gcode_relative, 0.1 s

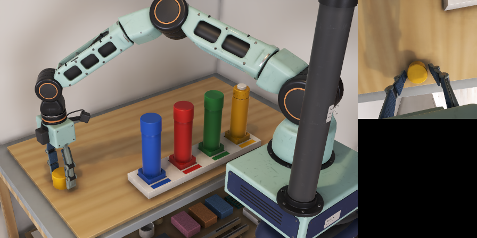R 532 365 43, 0 0 -100, -99 -10 0, 72. Base. Camera -491 762 864, 67 -53 -52, -61 -79 1

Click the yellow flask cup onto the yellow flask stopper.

G91 G1 X0.0 Y0.0 Z0.0 A0.0 B0.0 C0.0 S45.9
